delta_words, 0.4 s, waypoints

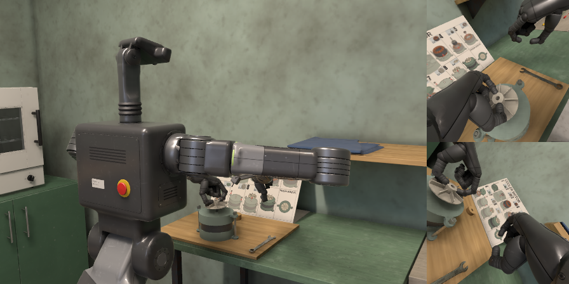R 165 417 1441, 20 90 38, -18 -35 92, 12, tips 17 28 106, 17 66 108, 7 44 74, -10 40 66, -21 39 60. L -1 459 1498, 22 93 -28, -87 6 -49, 10, tips 18 -30 106, 18 -65 108, 6 -45 63, -11 -43 56, -22 -42 51. Base. Camera 595, 0 15 99, 100 2 0

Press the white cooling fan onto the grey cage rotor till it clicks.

R right 0 open 1t499499500i500501500m500500500r500500500l500500500 L left 1 down 4 near 1 tipaway 0 close 10t501490496i501509495m500501501r500500500l500500500 B500500500
